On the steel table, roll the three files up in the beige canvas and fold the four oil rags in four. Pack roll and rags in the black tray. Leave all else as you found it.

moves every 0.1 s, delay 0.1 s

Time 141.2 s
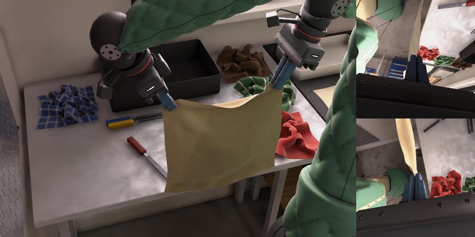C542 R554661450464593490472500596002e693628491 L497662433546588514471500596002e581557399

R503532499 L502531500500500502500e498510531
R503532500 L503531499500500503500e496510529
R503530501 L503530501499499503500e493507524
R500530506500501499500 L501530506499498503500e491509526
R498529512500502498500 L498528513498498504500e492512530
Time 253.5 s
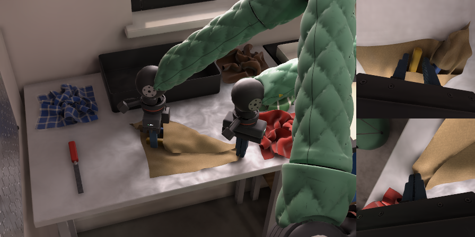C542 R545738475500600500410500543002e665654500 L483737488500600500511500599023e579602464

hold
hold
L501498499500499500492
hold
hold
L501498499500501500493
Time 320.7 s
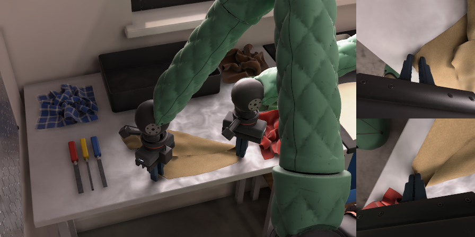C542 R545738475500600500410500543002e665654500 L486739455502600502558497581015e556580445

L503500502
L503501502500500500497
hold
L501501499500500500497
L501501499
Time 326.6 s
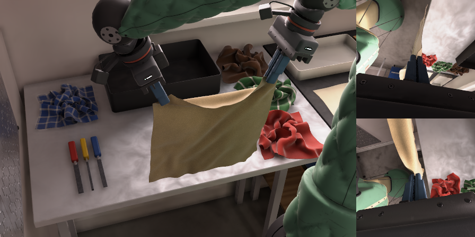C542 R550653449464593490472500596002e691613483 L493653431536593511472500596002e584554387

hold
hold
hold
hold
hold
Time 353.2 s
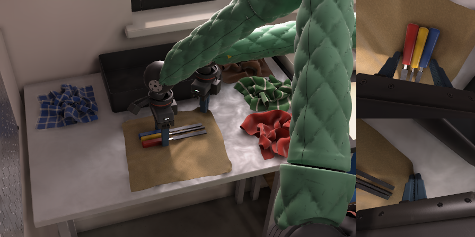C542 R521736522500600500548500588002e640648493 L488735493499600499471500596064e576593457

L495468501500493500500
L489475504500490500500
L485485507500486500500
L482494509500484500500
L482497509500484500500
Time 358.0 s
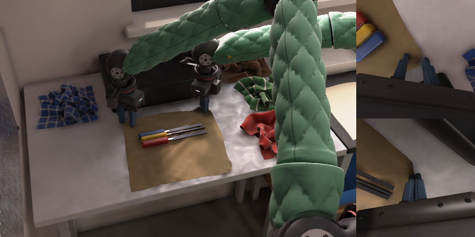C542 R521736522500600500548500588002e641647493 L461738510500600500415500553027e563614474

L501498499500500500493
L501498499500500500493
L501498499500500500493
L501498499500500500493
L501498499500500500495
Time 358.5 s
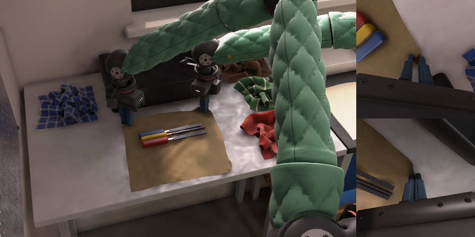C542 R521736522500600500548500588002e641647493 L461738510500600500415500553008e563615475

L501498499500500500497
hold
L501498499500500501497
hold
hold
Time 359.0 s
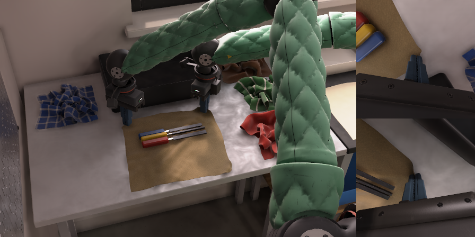C542 R521736522500600500548500588002e641647493 L461738510499600499415500553001e564615475

hold
L501498499
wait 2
R501496498500497500500 L502493498501503500500
R502494497500494500500 L502488496501507500500
R502491496500491501500 L502483493500511500500
R502489495500488501500 L503481492500514500500
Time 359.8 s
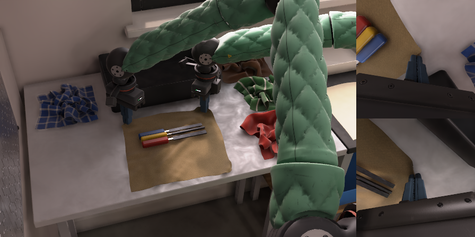C542 R521734521500600500540500592002e642647493 L461735508500600500420500560001e564611472

R502489495500486500500 L503481493500514499500
R502490494500485500500 L503483492500513499500e492491494
R503491493500484500500 L503486491500513500500
R503492492500484500500 L503488491501512500500
R503492492500484500500 L504489491500512500500
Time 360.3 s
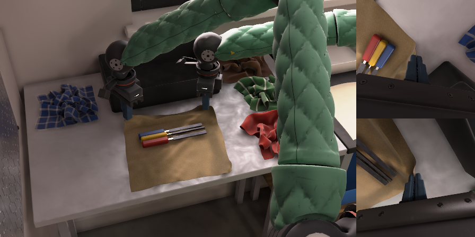C542 R522730519500600500513500599002e644646493 L462727504501600500437500578001e563602466

R503493492500485500500 L503490490500512500500
R503495494500489500500 L504492489500513500500
R502496495500492500500 L504492488500513500500
R502496494500490500500 L504493488500513500500
R503496493500486500500 L504494489500513500500
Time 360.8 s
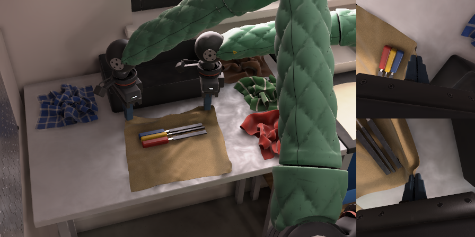C542 R523728516500600500492500600002e645647494 L464724499501600500457500590001e562596461

R504496492500484500500 L504495489500512500500e491495496
R504497491500484500500 L504496490500512500500
R503498491500485500500 L503497490501512500500
R503499492500484500500e499506501 L503499489500512501500
R503500492500484500500 L504500489500512501500
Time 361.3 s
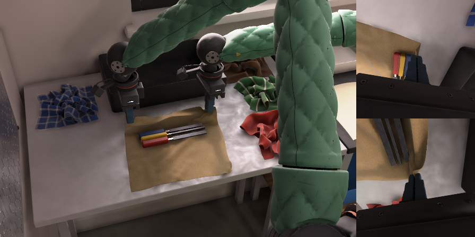C542 R524727512500600500463500593002e647647494 L465723494500600500479500598001e560590456

R503500492500485500500 L504501490500513500500
R503500492500487501500 L504502489500513500500
R503501493501488501500 L504503489501513500500
R503502493502487502500 L504503490502513500500e489501500
R503503493503486503500 L504504490503513499500e492504504
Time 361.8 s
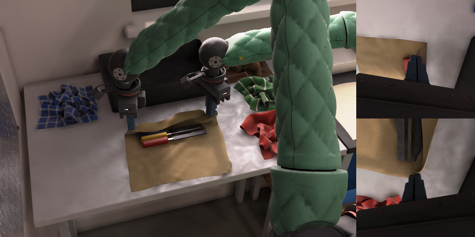C542 R525729508498600501441498581002e650648495 L467725489501600502503498600001e556586451

R504504493504486505500 L503505491504513499500e486501501
R503504493505486506500 L503505492505512499500
R502504493506488508500 L503505492507510498500
R502504494507489509500 L502505493508510498500
R502504495508490510500 L502506493509510498500e465495487
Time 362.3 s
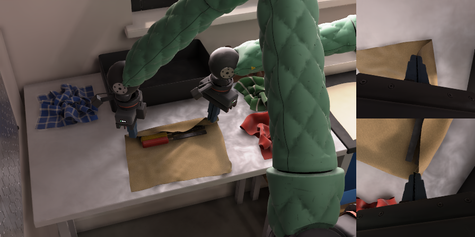C542 R526732505485598510425483564002e657649497 L468729485505599511524488596001e544579443

R502504496508492510500 L502506494509510497500e468499492
R503504497508492511500 L503507495510510496500e466501492
R503504497508492511500 L503507495511510496500e464502490
R502503496507493510500 L502506495510509497500e468504493
R501502496505494508500 L501505495509507498500e475506499
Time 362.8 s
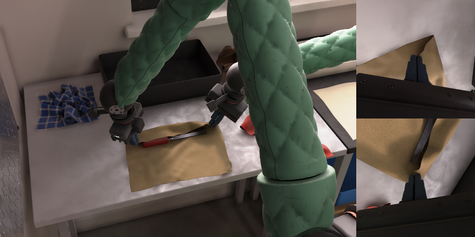C542 R527735504465592520422460548002e668651499 L469733482514595527539469587001e527577434

R501501497504496506500 L502503496507506498500e482507503
R502501498503497504500 L502502497505504499500e488508506
R502500499 L501500498503502499500
hold
hold
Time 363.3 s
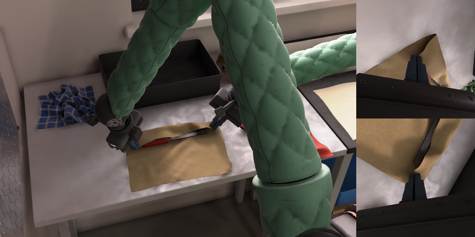C542 R527736503459588522422453543002e671653500 L469735481518592534544462581001e521577433

hold
R501497497 L501497499e504508512
R502496496 L501497498501500500500e506508514
R503495494501500501500 L502496496502500499500e504508513
R503495493 L502496495502500499500e501507511
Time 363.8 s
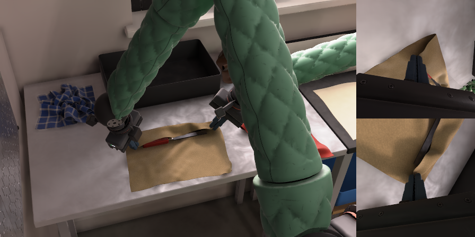C542 R527735502459588522423453542002e671652499 L469734481519592535543460581001e523577434

R503497491 L502498494503500499500e499508510
R503500491501500501500 L502500494503500499500e497509510
R503502492501500502500 L502501495502500499500e498510512
R503502494501500502500 L502501497501500499500e501510515
R502501495 L502501498e500510513
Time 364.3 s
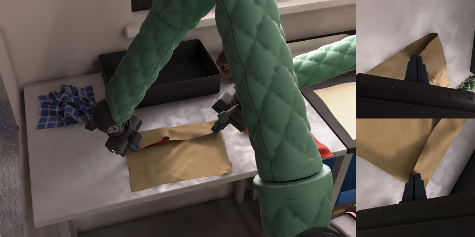C542 R528735498457587524424451542002e672652500 L469735479521590538542456579001e524579436

R502500497 L501499498501500500500e497507508
R501499497500500501500
hold
hold
hold
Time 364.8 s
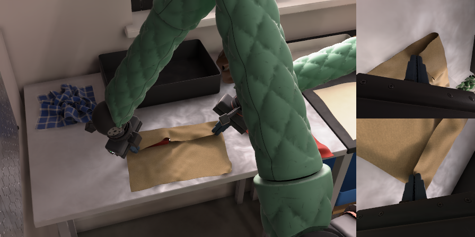C542 R528736497456587524424450542002e673652500 L469735478521590539542456579001e524579436

R501499500500500500520 L501499499500500500521
hold
hold
hold
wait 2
R505491497 L499490496
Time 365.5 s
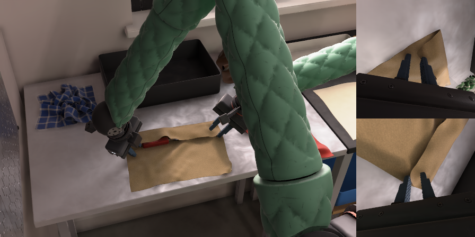C542 R528736497456587524424450542022e673652500 L469736478521590539542456579022e524579437

R509483494 L497482492
R513475489500500499500 L497474485499501501500
R514473483498500496500 L498473478496501502500
R510479475496500492500e491482494 L500480472492501505500
R504490468494500488500 L503490469489501506500
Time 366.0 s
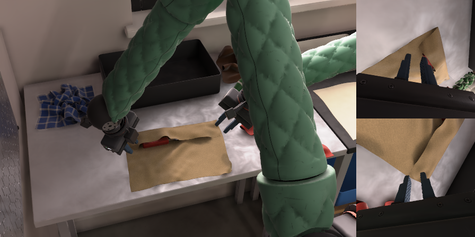C542 R533726492459589522422454543022e675644497 L468725471519592535544460580022e534574434

R500495466492499486500 L504496469488501507500
R499497466492500485500 L504498470487502507500
R501497467492500485500 L505498471488502507500
R501497466492500486500 L506498471488502507500
R501496468493500487500 L506497473489501506500
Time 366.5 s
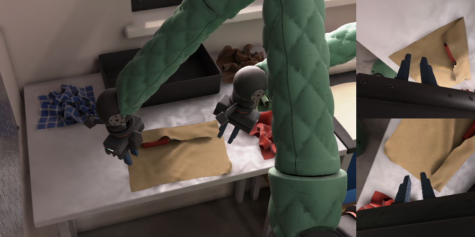C542 R533725474484598508414482547022e660639494 L469724455508599514550484585022e554578442

R501497474495500490500 L505498477491501505500e521515519
R501498481496500492500 L503498483493501504500e515512515
R501498486497500494500 L503499487495501503500
R501498493498500497500 L502499493
R501498497
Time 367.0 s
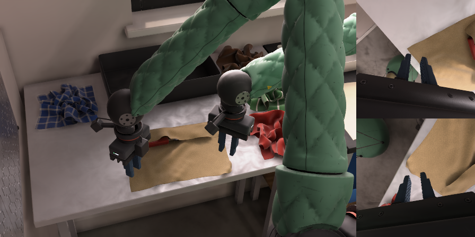C542 R533724464499600500412499548022e652638493 L471724446500600501552499585022e562581446

L501498499499500500500
hold
R501499499
hold
hold
R501502498500500500514 L501502499501500500514
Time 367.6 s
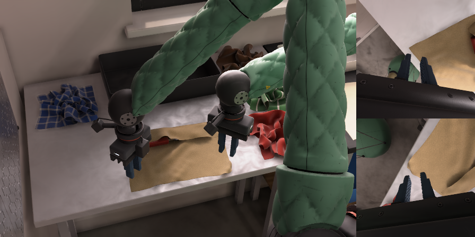C542 R533724463500600500412500548022e652638493 L471724446500600500552500585022e563582447

R502507496 L501506498
R502511495501500501500 L500510498501500500500
R502514495e498507502 L499513498501500499500
R502515495501499501500 L500514498
R502515495501499501500 L500515498501500500500
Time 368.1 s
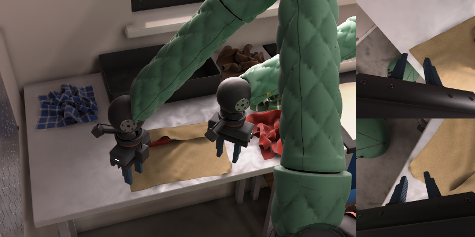C542 R534730462499600501412499548036e651640493 L470730445502600502552498585036e556582448

R502514496 L501513498
R502512498 L501512499
R501508500 L501508499
R501505500 L501505499
R501502499 L501502499
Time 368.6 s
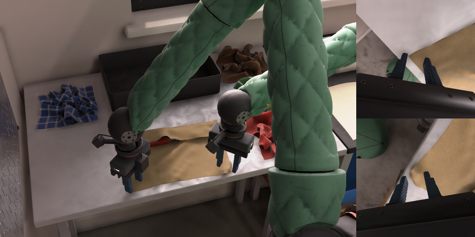C542 R534737461498600501412498547036e650643494 L470736445501600502552497585036e550584449

hold
hold
R501501499 L501501499501500500500
R501504499500501501500 L502503499
L501503499
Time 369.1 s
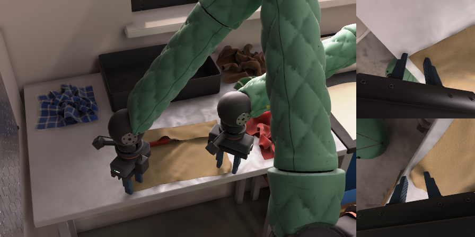C542 R534738461498600501412498547036e650644494 L470738445501600503552497585036e548584449

L501500499
hold
hold
hold
R501500499 L501499499
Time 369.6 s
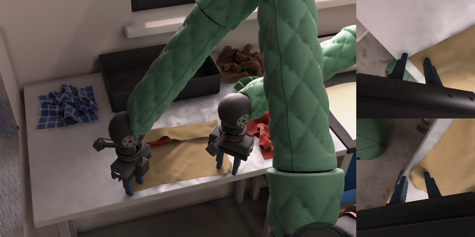C542 R534739461497600501412497548036e650644494 L471739445501600503552497585036e548584449

R501501500 L501500499
R501501500 L501501499
R501502500 L501501499
hold
hold
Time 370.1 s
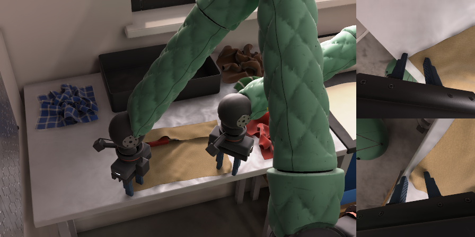C542 R534739461498600501412497548036e650645494 L471739445501600503552497585035e548584449

hold
R500501500500500500493 L501501500500500500493
R499501500 L502501501
R498501501501500501493 L502501502
R498501501501500501493 L502501502501500500493
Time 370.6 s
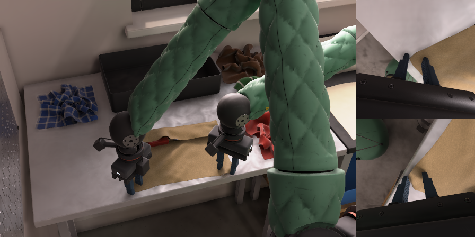C542 R533739461497600501412497548026e649645494 L471739445501600502552497585028e549585450

R499501501500499500493 L503500502
R498501501500500500493 L503500502500500500493
R498501501500500500493 L503501502
R499501500500500500494 L502501502500500500494
R499501500500500500496 L503500502
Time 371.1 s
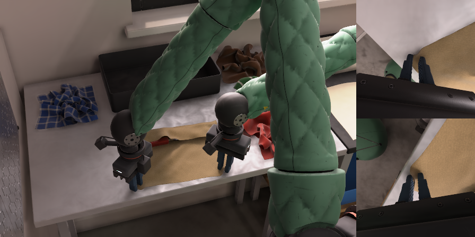C542 R532739462497600501412497548008e649645494 L472739447501600503552497585007e549585450

R498501500500500500497 L503501501500500500497
R499501500 L502501501
R500501500500500499497 L501501500500500500497
hold
hold
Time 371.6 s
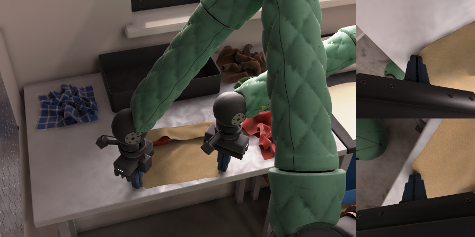C542 R531739462498600501412497548002e648646494 L472739447502600503552497585002e550585450

hold
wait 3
R503496495 L503496496499498500500
R505491491500501499500 L504491492499496501500
R506484489500503499500 L505484489498493501500
R506478490499505499500 L505477490498491501500
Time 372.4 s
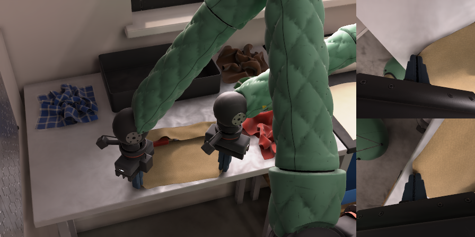C542 R532736460499600501413498550002e648643493 L473736445501600501547498588002e555584450

R504476499499508499500 L503477499498490501500
R501476509500510499500 L500478508499489501500
R499478515500511500500 L498481513500489500500
R498478516500512500500 L498481513500489500500
R498478516500512500500 L498480514500488500500
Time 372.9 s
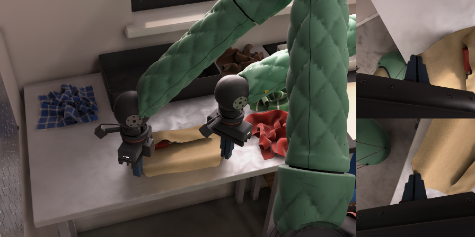C542 R532724464499600500424499565002e651637492 L473725449500600500529500596002e569587452

R499478515500512500500 L498479515500487501500
R499480517500513500500e502492497 L497480518500486500500
R498483520500513500500 L497483520500486500500
R497486522501514500500 L496487521500486500500e508516514
R497489523501514500500 L496490521500486501500e506516514
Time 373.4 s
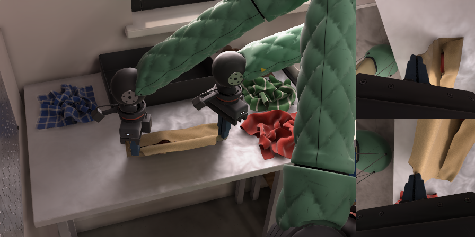C542 R530715475499600500441499581002e653632490 L472716459500600500504500600002e578593456

R496490524500514499500 L496491520500486501500
R497490523500514499500 L496492518500487500500
R497491523500515500500 L496492519500487500500
R497493522501514500500 L496494519500486501500
R497496522501514500500 L496496520500485501500
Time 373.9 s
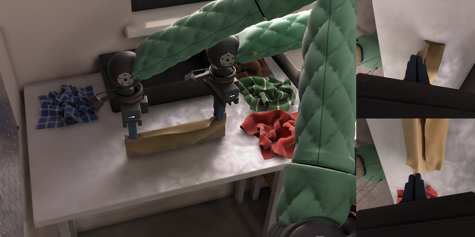C542 R528711487499600500464500593002e652630489 L469713470500600499480501598002e582599461

R497499521501514500500 L496499520501485501500
R498503520500514500500 L496503519501485500500
R497505519500514500500 L497505518500484500500e495520516
R497507519500514500500 L497506516500486500500
R497509519501515500500 L498507514500488501500
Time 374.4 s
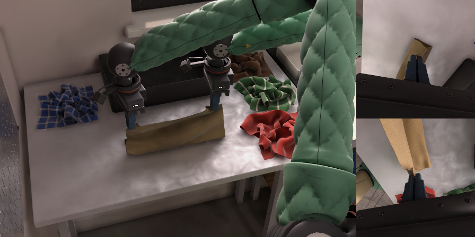C542 R526713498500600500489500599002e649632490 L467715481500600499454501589002e582607467

R497510519501515500500 L498507514500487500500
R497510518500514500500 L498507514500487500500
R497511518499514501500 L498510514499486499500
R497512516498513501500 L498511515498486498500
R498512514496512502500e493519505 L498512514497487496500
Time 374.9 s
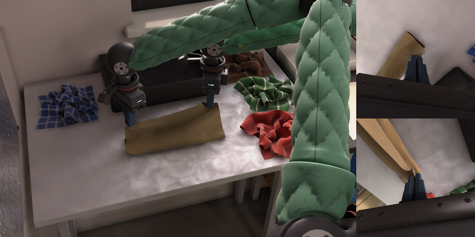C542 R524719509499600498515502599002e646636491 L466721489502600498433503575002e581616473

R498513513494512502500 L498514513496487494500
R498514513493511503500 L498514511495488493500e475521515
R498515512492510503500 L499514510494489492500
R499516510491510503500 L499513509494490491500
R499516510490510504500 L499514508493490491500
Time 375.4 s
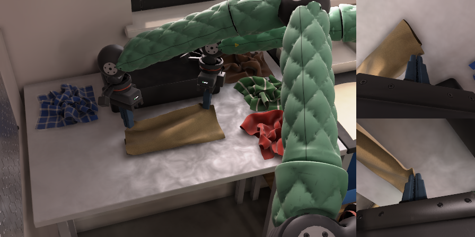C542 R522728516493599485534516593002e646647494 L464729496517598489421520557002e570625480

R499514510491509504500 L499512507494491492500
R499513508492508503500 L500510505495493493500
R499509505494506502500 L500506504497495495500
R500505503496504502500 L500504502498496496500
R501501501 L501502500
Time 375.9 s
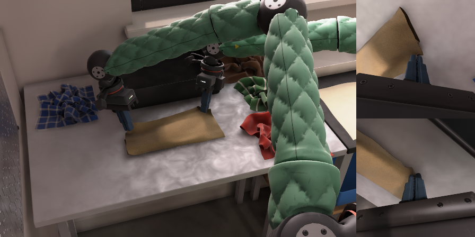C542 R521735520485595473544530584002e648657497 L463735499529594484417534545002e561630483

hold
hold
hold
R501499499
hold
R501499500500501500500 L501498500
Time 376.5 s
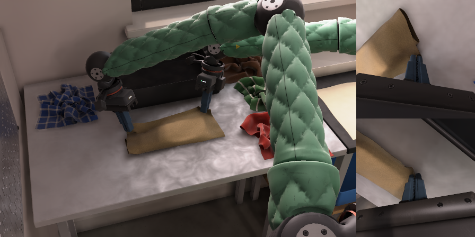C542 R521735520485595473544531584002e648658497 L464735499530594484417534545002e561631483

R501498501 L500498502499500499500
R501498502 L500498503
R500498502 L499499503499500499500
R500498502500500499500 L500499502
R501498502 L500499502499500498500
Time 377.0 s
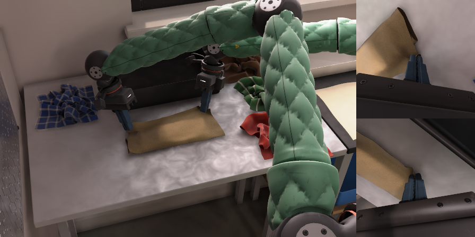C542 R521735522485595473545531584002e647658497 L463735501531593482418536545002e559632483

R501499501500501500500 L500498502
hold
R501498499500500500500
hold
R501498499
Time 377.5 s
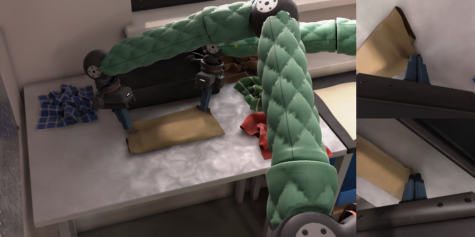C542 R521735522485595473546531583002e647658497 L463735502533593482419538544002e558632484

hold
R501498499500500500520 L501499499500499500520
R501498499
L501498499
hold
hold
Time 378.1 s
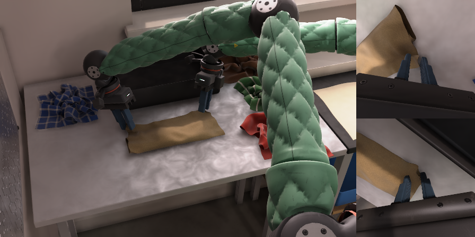C542 R521735522486595473546531583022e647658497 L463735501533593482418538544022e558632484

hold
R502492501 L498491500
R504484503 L496484501500501500500e491499499
R505476503501498500500 L495477501501503501500
R506474501502495500500 L495474500503506502500
R506479498503492500500 L498479497504510503500
